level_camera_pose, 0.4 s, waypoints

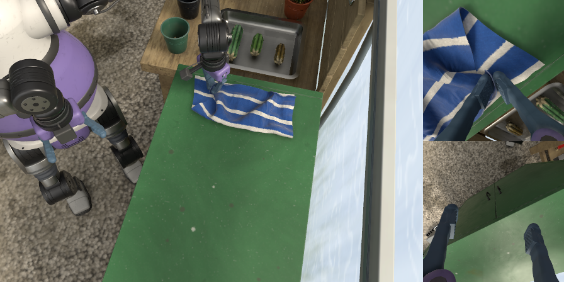R -286 696 336, 0 100 0, 85 0 52, 100. L 15 866 604, 3 100 2, -68 0 74, 2. Camera 1886, 1 90 44, 100 -1 0
R428674334500600500585500552100 L504717401503600502432500574002

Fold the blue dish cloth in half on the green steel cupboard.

L504717400503600502432500573004
